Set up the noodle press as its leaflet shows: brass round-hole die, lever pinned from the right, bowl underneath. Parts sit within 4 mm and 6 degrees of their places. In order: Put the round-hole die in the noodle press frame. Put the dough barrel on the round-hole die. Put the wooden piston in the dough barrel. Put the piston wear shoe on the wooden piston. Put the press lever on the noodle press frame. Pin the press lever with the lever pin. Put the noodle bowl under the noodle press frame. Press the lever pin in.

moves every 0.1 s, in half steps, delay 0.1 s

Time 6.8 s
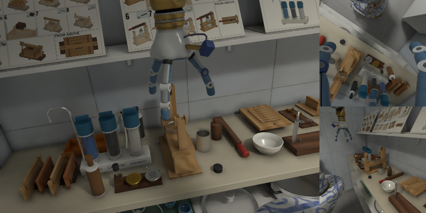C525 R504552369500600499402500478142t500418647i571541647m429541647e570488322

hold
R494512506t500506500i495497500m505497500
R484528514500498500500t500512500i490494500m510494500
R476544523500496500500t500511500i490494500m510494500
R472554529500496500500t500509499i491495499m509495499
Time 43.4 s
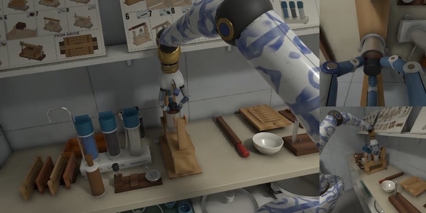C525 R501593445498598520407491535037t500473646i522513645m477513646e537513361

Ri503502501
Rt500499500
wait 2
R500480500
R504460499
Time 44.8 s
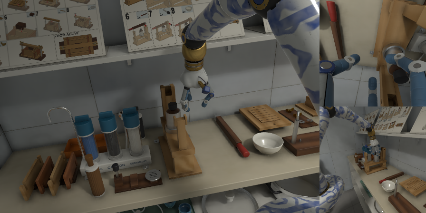C525 R520590440498597523403492521056t500464647i531518647m469518647e549502353

R564572550503482497500
R563572555503482497500
R559572556503482497500
R559572556502482495500
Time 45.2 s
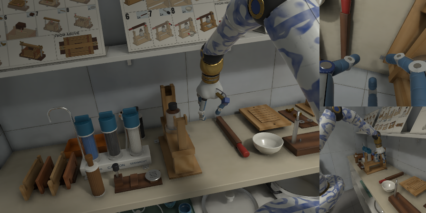C525 R536607451497597525400495506056t500464647i531518647m469518647e553507363

R560570558501482496500
R561566555499480496500
R561562555498482494500e526556559
R558558552498484494500e523560556
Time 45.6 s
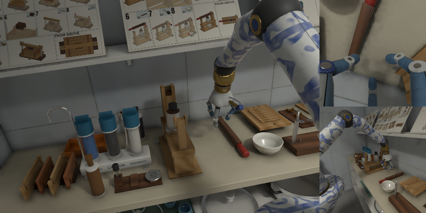C525 R547620461496597524400497494056t500464647i531518647m469518647e558517377

R545544544499490496500
R532526533499494498500
R517512518
hold
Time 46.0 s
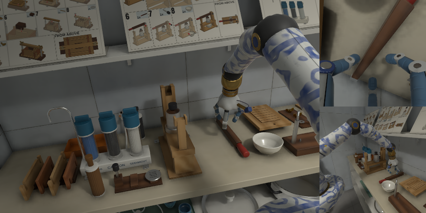C525 R558630471497598522401500485056t500464647i531518647m469518647e563527386

hold
hold
R498516501500502500500t500503500i498499500m503498500
R499532503498502501500i496498499m505498498
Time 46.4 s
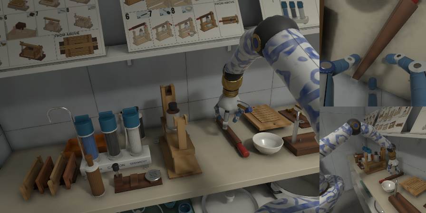C525 R558631471497597522401500486056t500464647i531518647m469518647e563528386

R499538503t500513496i484491494m517491494
R500536500t500502500i497499500m502499500
R499532498t500509498i490494497m510494497
R500528500t500496502i506503503m494503503
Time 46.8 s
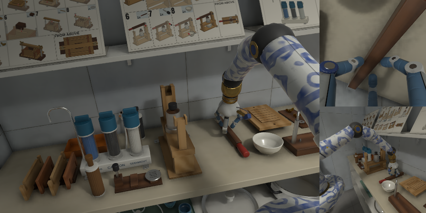C525 R557639471497598521401500486037t500472645i523513644m478513645e563532389

R500518500
Rt500494502m492504503
Rt500498501m496502501
Rt500503500i498499500m503499500
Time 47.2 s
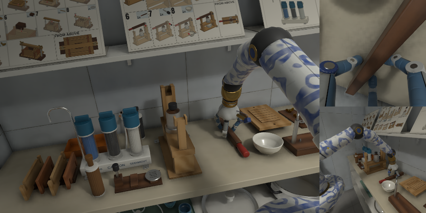C525 R557642471497598521401500486046t500469647i526515646m473515647e563534390

Rt500509500i493496501m509495500
Rt500513500i490494501m511494500
Rt500503499i497498499m504498499
Rt500511494i487492492m513492492
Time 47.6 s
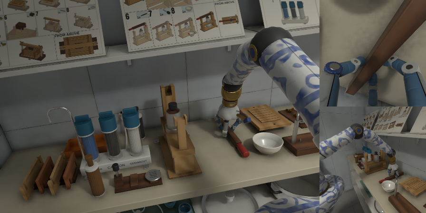C525 R557642471497598522401500486032t500476648i520512648m480512647e563534390

Rt500521488i476485483m524484483
Rt500528484i471482479m529481478
Rt500529484i481483485m519482485
Rt500532481i488482489m513481488
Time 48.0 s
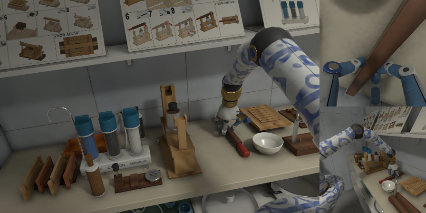C525 R557642471497598521401500486016t500476646i506510640m495510640e563534390

Rt500532482i489481489m512480489
Rt500530483i489480489m511479488
hold
Ri490479489m510478488
hold
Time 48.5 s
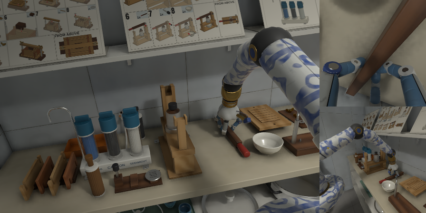C525 R557642471497598521401500486015t500476646i506510641m495510641e563534390

R500496500t500531482i492479489m508478488
hold
Ri493478490m507477489
hold
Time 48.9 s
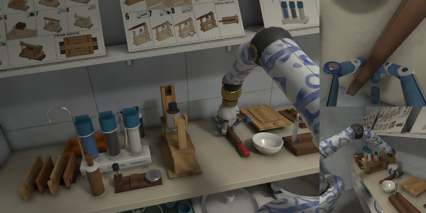C525 R557642471497598522401500486015t500476646i506510641m495510641e563534390

Ri494478490m506477489
R500488500t500532481i495478490m505477490
R500470500
R498454494i496477491m503476491
R491448486i497477492
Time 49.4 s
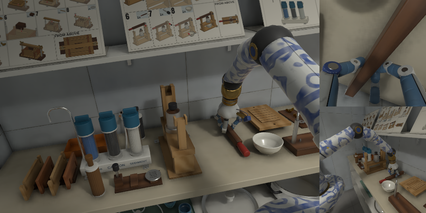C525 R557639471497598522401500486015t500476646i507509641m495509641e563533389

R478442474502500499500
R465436459504502501500t500533480i498477491m502476491
R455428450504502501500
R452426445504500501500
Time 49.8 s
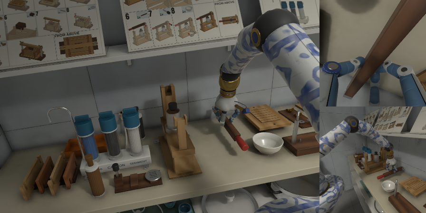C525 R553627466497597524401500487015t500475646i507508642m494509642e561522382

R450424445504500501500
R450422447504500501500e477446432
R450418452503500501500
R449416456503502501500
